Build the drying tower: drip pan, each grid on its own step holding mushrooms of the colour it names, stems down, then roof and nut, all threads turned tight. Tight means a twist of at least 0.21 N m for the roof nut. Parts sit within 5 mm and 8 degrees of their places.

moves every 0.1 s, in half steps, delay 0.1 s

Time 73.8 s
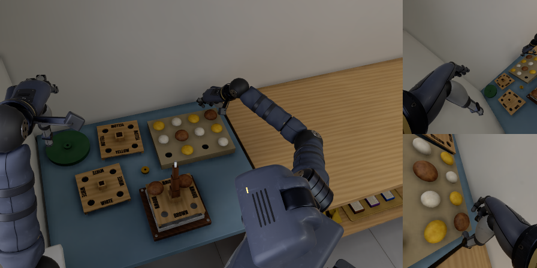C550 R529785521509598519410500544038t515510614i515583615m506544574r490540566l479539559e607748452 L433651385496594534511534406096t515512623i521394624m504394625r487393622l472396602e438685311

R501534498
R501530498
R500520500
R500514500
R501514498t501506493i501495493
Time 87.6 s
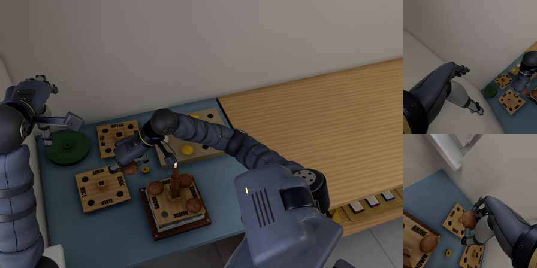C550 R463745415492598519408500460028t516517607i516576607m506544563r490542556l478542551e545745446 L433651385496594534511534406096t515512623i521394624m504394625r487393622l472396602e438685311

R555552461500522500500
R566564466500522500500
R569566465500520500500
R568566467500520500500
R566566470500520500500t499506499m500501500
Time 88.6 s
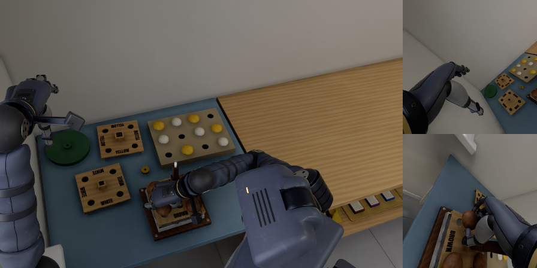C550 R490774401497598521400499490028t515517607i516576607m506545563r490543556l478542551e566765442 L433651385496594534511534406096t515512623i521394624m504394625r487393622l472396602e438685311

R500510500501500498500
R500504500
hold
hold
R500510500
R500522500
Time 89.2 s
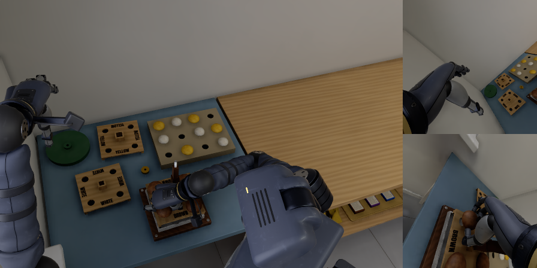C550 R490776401498598521400500490028t515517607i516576607m506545563r490543556l478542551e567766442 L433651385496594534511534406096t515512623i521394624m504394625r487393622l472396602e438685311

R502526501
R503524499
R501520498
R500514500497500501500
hold
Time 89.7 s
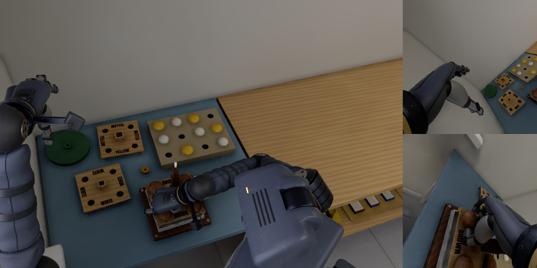C550 R490782401498598521400500490028t515517607i516576607m506545563r490543556l478542551e571768441 L433651385496594534511534406096t515512623i521394624m504394625r487393622l472396602e438685311

R502502501500500500500
hold
R501500498
hold
hold
R500496500t501503500i501497499
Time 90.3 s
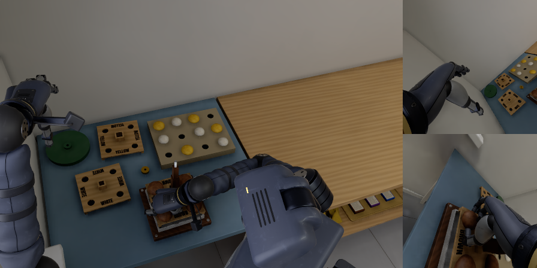C550 R490783401498598520400500490028t515517607i516576607m506545563r490543556l478542551e571768441 L433651385496594534511534406096t515512623i521394624m504394625r487393622l472396602e438685311

R500490500t500499500i500499500
R500488500i500501500
R500490500t499497501i499503501
R500488500t499496503i499504504
R500482500t499495506i499506508m500499503r500499502l500499501
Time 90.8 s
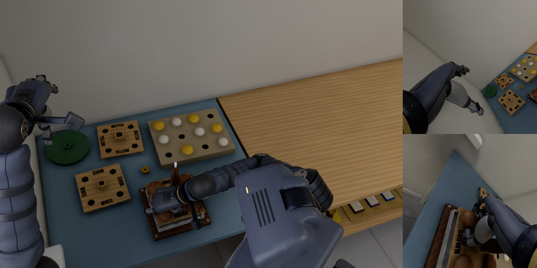C550 R490780401498598520400500490032t514515608i516579608m506545563r490543556l478542551e570767441 L433651385496594534511534406096t515512623i521394624m504394625r487393622l472396602e438685311

R500470500i500504506m500499507r500497503l501497503
R500458500t501498503m500498507r500498506l501498506
R500454500m500500506l500500504
R501454498m500500504r500500503l500500503
R500464500m500500503r500500502l500500502
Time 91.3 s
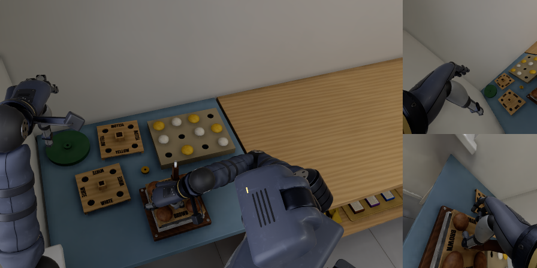C550 R490771401498598520400500490038t515510614i515584615m506544571r490540562l478540556e563763443 L433651385496594534511534406096t515512623i521394624m504394625r487393622l472396602e438685311

R500478500r500500502
Rm500500501r500500502l500500502
R500498500r500500502
Rr500500502l501500501
Rl501499501
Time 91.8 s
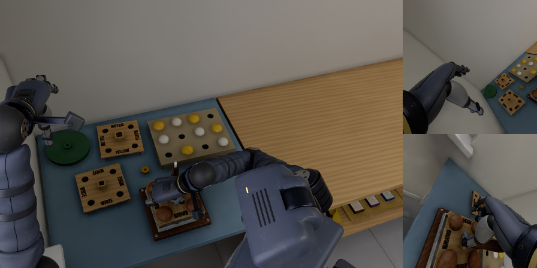C550 R490767401498598520400500490038t515510614i515584615m506543574r490540566l479539559e561762443 L433651385496594534511534406096t515512623i521394624m504394625r487393622l472396602e438685311

hold
Rt501498502i500503503m500500504
Rt503492507i502510508m499502521
Rt499485509i506517509m498523542
Rt498483506i506516505m500555543
Rt498487502i506507502m501553527
Rt501494500i503503499m502537507
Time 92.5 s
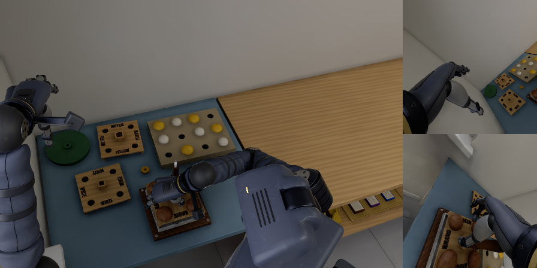C550 R490767401498598520400500490085t515492623i521604625m505581623r490540566l479539560e561762443 L433651385496594534511534406096t515512623i521394624m504394625r487393622l472396602e438685311

Rt501497500m501516500
hold
hold
Re499492506
Re501472522
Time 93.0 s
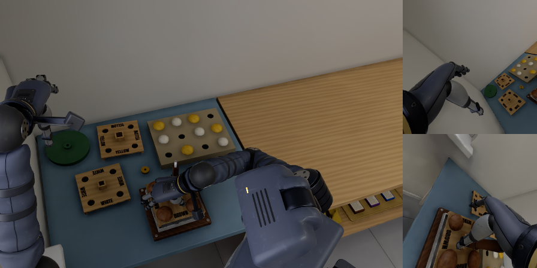C550 R490767401498598520400500490096t516488623i523601626m506606625r490540566l479539560e561762443 L433651385496594534511534406096t515512623i521394624m504394625r487393622l472396602e438685311

Re503452537
Re503442540
Re503440537
Re502438534
Re502446527
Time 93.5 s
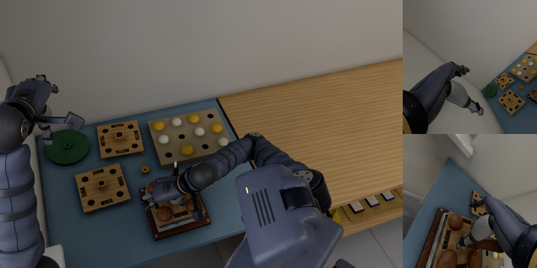C550 R490767401498598521400500490096t516488623i523601626m506606625r490540566l479539560e562747453 L433651385496594534511534406096t515512623i521394624m504394625r487393622l472396602e438685311

hold
hold
hold
hold
hold
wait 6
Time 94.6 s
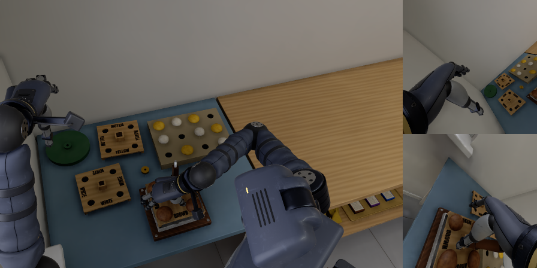C550 R490767401498598520400500490096t516488623i523601626m506606625r490540566l479539560e562743455 L433651385496594534511534406096t515512623i521394624m504394625r487393622l472396602e438685311

R491492504499504502500t499512502i501495500m500493500
R479484508495508504500t499517502i501491500m500488500
R459474512491514506500t500514501m500488500
R442464518489520507500t500509500i500497498m500488500
R429458527485526509500t500509499i500494499m500488500e465484492
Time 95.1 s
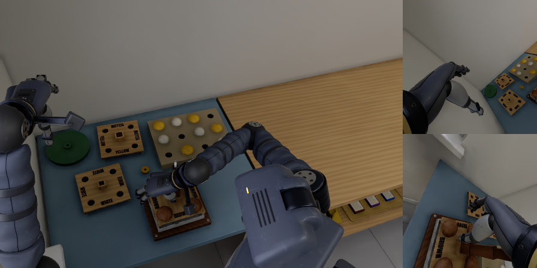C550 R482761403496599515400496501072t515505625i524592626m506592625r490540566l479539560e557742454 L433651385496594534511534406096t515512623i521394624m504394625r487393622l472396602e438685311

R425460538484530511500t500509500i500490500m500488500
R428468554483532513500t500504500i500489500m500495500
R436480569482530514500t500503500i500496500m500496500
R444490583483530513500t500499500i500501500m500499500
R449498593483532513500t500504500i500499500m500496500r500500499l500500499
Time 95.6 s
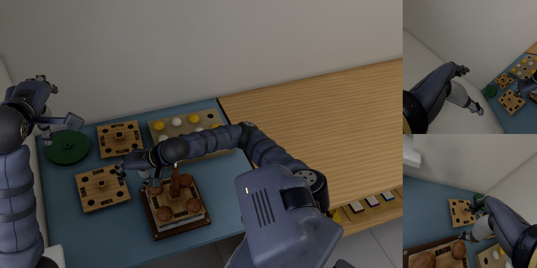C550 R463754419487599500406488531053t515513625i524582626m506580625r490540566l479539560e554741453 L433651385496594534511534406096t515512623i521394624m504394625r487393622l472396602e438685311

R450500596484532514500t500501500m500499500r500501500l500501500
R451500594484530514500t500503500m500498500e506504501
R451502594483530513500t500500499m500501500r500500501l500500501e498500499
R451502594483532513500e489500495
R451500594484532514500t500499500
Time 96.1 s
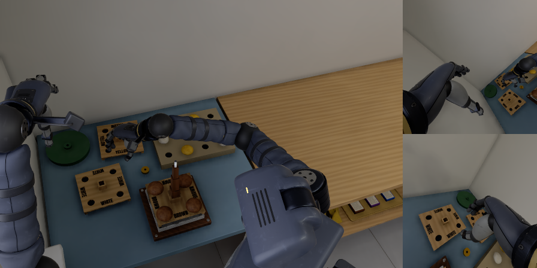C550 R448754445475596489421486559050t515515624i524580626m506579625r490540566l479539560e553742452 L433651385496594534511534406096t515512623i521394624m504394625r487393622l472396602e438685311

R452502593484532514500
R456508590483532513500
R463518586483530513500
R479536579484530514500
R495554572484532514500
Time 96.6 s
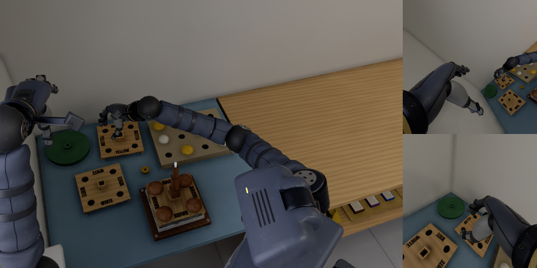C550 R437758469460590483443490581051t515514624i524580626m506580625r490540567l479539560e548743449 L433651385496594534511534406096t515512623i521394624m504394625r487393622l472396602e438685311

R509572569484532514500
R516580564484532511500e519532493
R519576557485528509500
R517564548488524509500
R512546533491518506500
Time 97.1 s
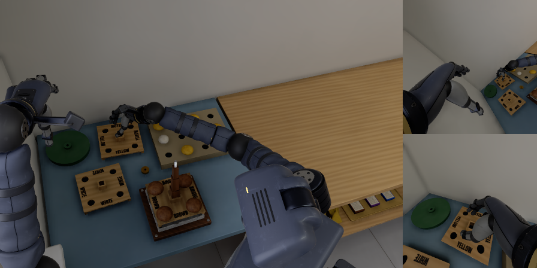C550 R441777485446583483467499595051t515514624i524580626m506580625r490540567l479539560e551751447 L433651385496594534511534406096t515512623i521394624m504394625r487393622l472396602e438685311

R507528519495510504500
R503512507498506503500
hold
R500498500
R500500500
hold
R500508500
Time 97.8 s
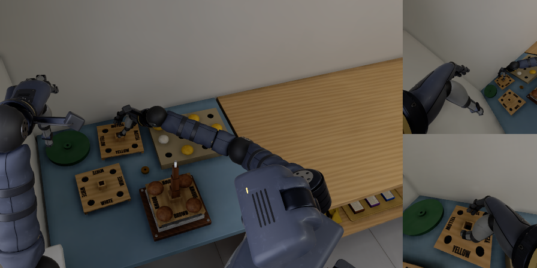C550 R441781488443581484473500596051t515514624i524580626m506580625r490540567l479539560e552753446 L433651385496594534511534406096t515512623i521394624m504394625r487393622l472396602e438685311

R500518500
R500530500
R500534500
R498530499
R500524500
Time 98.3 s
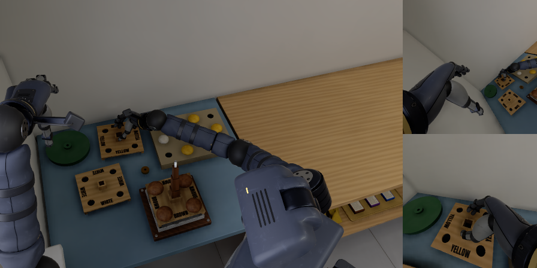C550 R441788488443581483473500596051t515514624i524580626m506580625r490540567l479539560e551755444 L433651385496594534511534406096t515512623i521394624m504394625r487393622l472396602e438685311

R501514498
R503508499
R500504500
hold
hold
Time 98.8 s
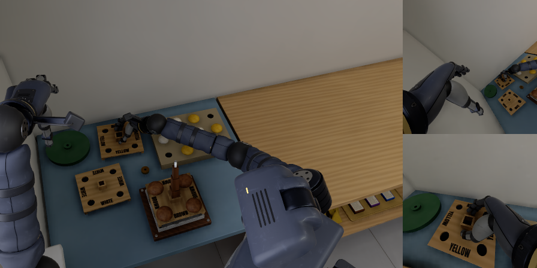C550 R441791488443581484473500596051t515514624i524580626m506579625r490540567l479539560e551756444 L433651385496594534511534406096t515512623i521394624m504394625r487393622l472396602e438685311

Rt500504500i500495500m500496500
Rt500512500i500488500m500488500
Rt500512500i500487500
Rt500511500m500488500
Rt500498500i500494500m500495500
Rt500506499i499495499m499497499r500500499l500500499
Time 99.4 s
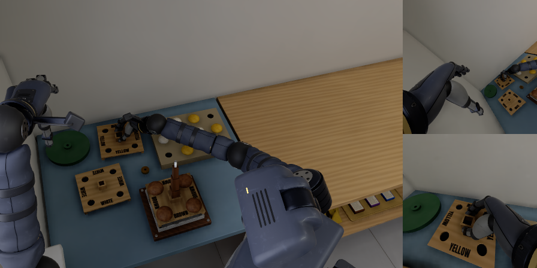C550 R441791488443581484473500596030t515523625i524568626m507568626r490540567l479539560e551756444 L433651385496594534511534406096t515512623i521394624m504394625r487393622l472396602e438685311

R500502500t502521494i498489497m499493497r500500497l500500497
Rt503534488i498485494m499488494l501500497
Rt504535487i498484494m499487494r500500497
Rt504535487i498482494m499485494r500500497l501501497
Rt503527491i498485496m499488496r500500497
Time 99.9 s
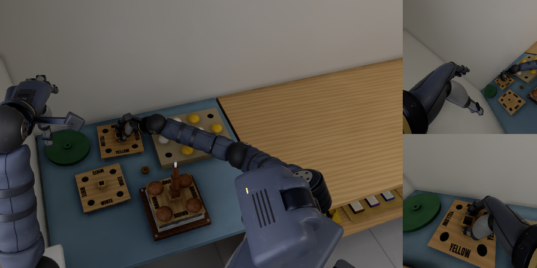C550 R441791488443581484473500596027t515525624i524566625m506567625r490540563l479539557e551756444 L433651385496594534511534406096t515512623i521394624m504394625r487393622l472396602e438685311

Rr500500497l500500498
Rt502525492i498486496m500489496r500500497l500500498
Rl500500498
R500496500t502526492i498485496r500501497l500501498
R500488500t502521494i499488496m499491497l500501498
R500474500t502520495i499488497
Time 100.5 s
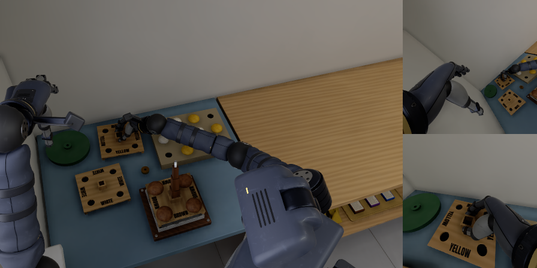C550 R441790488443581484473500596027t515525624i524567626m507567625r491541558l479540552e551756444 L433651385496594534511534406096t515512623i521394624m504394625r487393622l472396602e438685311

R504462498500498500500t502519495i499489497m499491497r499501499l500501499
R511450490500490500500e519484519
R522442483500484500500t503523493i498488496r499502499e532482527
R535434474500476500500t503527492i498486496m500489496
R544432466500468500500t504530490i498484495m500487495
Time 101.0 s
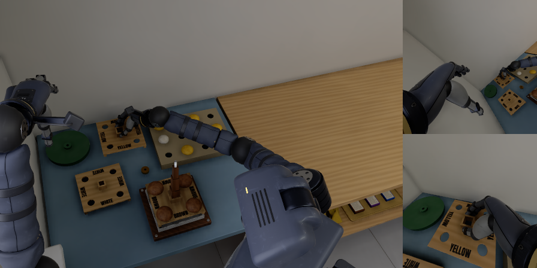C550 R445778485445581479465500594028t515524624i524566626m506567625r490542556l478542551e558752449 L433651385496594534511534406096t515512623i521394624m504394625r487393622l472396602e438685311

R551430463500464500500t504531489i498483495m499486495
R553430460500462500500
R553428460498460499500
R551428459498460499500t504529490i498484495
R551428459500460500500
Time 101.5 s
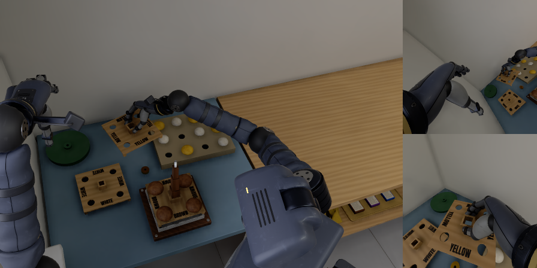C550 R459759474455581462435500576027t515525624i524566626m506567625r490543556l478542551e572746456 L433651385496594534511534406096t515512623i521394624m504394625r487393622l472396602e438685311

R553428460499460502500t503527491i498485495m500488495
R553426460497462501500t503526492m500489496
R551428459498462499500t503525493i498486496
R552428457500460500500t503524493i498487496
R552428457500460500500m499490496
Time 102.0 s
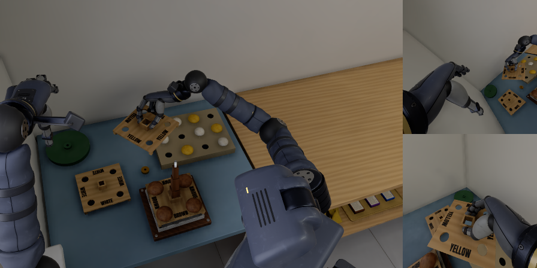C550 R474740462472581449413500549027t515524625i524566626m507567625r490543556l478542551e578739460 L433651385496594534511534406096t515512623i521394624m504394625r487393622l472396602e438685311

R551426459498462499500t503523493
R550428458498462499500t503525492
R547432454498460499500t503526492i498486496m499489496
R544440448498460499500t504527491i498485495e487472506
R536456435500460500500t504528491m500488495e486482503
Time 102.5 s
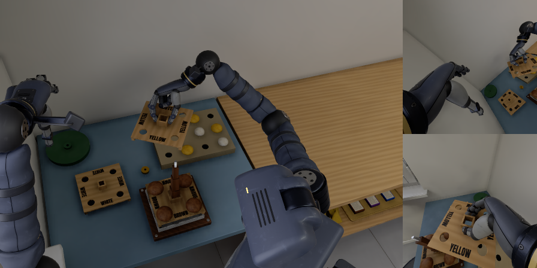C550 R488721450492581442401501515027t515524624i524566626m506567625r490543556l478542551e577732462 L433651385496594534511534406096t515512623i521394624m504394625r487393622l472396602e438685311

R527474423500462500500
R519488413498462499500t503527491
R515498408498462499500
R512502413498466499500
R509502425498470499500
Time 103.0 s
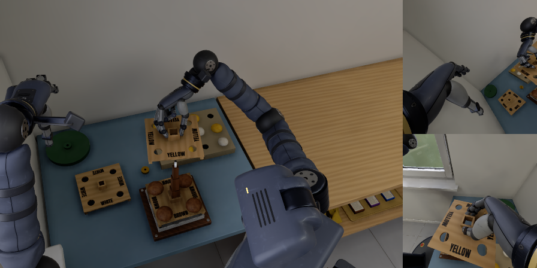C550 R495717427513581443402501479027t515524624i524566626m507567625r490543556l478542551e570733461 L433651385496594534511534406096t515512623i521394624m504394625r487393622l472396602e438685311

R507502448498478499500
R504500467500488500500
R502500485
hold
hold
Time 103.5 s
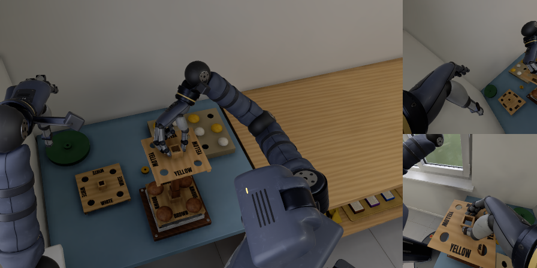C550 R497717417521581445406501466027t515524624i524566626m507567625r490543556l478542551e566734459 L433651385496594534511534406096t515512623i521394624m504394625r487393622l472396602e438685311

hold
R500502500
R501508498
R501522498
R501536498500502500500
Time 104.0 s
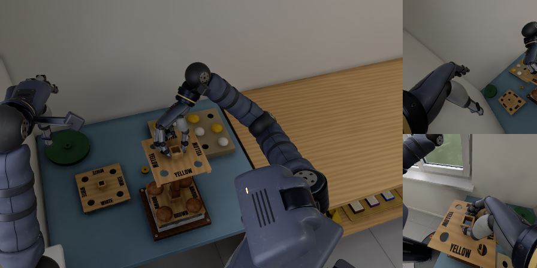C550 R497720417521581445406501466027t515524624i524566626m507567625r490543556l478542551e567735459 L433651385496594534511534406096t515512623i521394624m504394625r487393622l472396602e438685311

R501550498
R500560500t504528491
R500564500
R500564500
R500556500
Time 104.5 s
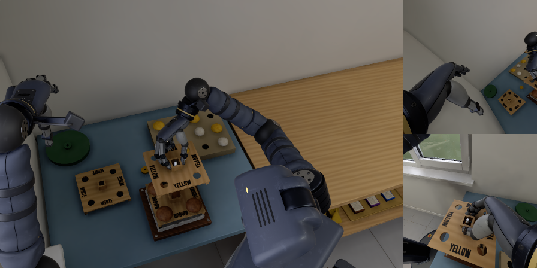C550 R497736417520581445406501467027t515524624i524566626m507567625r490543556l478542551e574744457 L433651385496594534511534406096t515512623i521394624m504394625r487393622l472396602e438685311

R500546500
R501530498
R501516498
hold
Rt504527492
